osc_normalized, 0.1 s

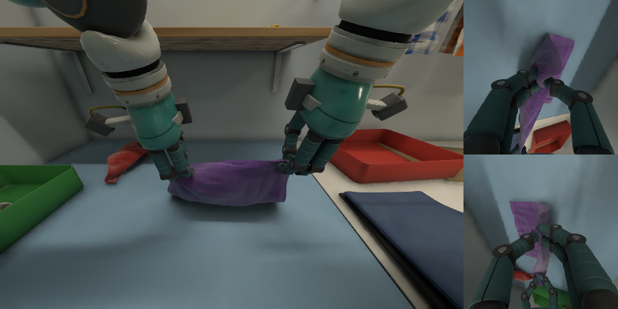R 422 -98 153, 34 11 -93, -94 0 -35, 0, tips 0 -8 147, 12 4 147, -12 4 148. L 443 91 130, 36 -5 -93, 92 16 35, 0, tips 0 11 146, 12 -7 146, -12 -5 148. Base. Head 0 29. Camera 199 0 290, 88 0 -48, 0 -100 0

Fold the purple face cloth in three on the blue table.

[-0.036, 0.000, -0.037, -0.001, 0.040, -0.001, 1.00, 0.000, 0.000, 0.000, 0.000, 0.000, 0.000, 0.000, 0.000, 0.000, -0.038, 0.004, -0.037, -0.006, 0.029, 0.001, 1.00, 0.000, 0.000, 0.000, 0.000, 0.000, 0.000, 0.000, 0.000, 0.000, 0.000, 0.000, 0.000, 0.000, 0.000]
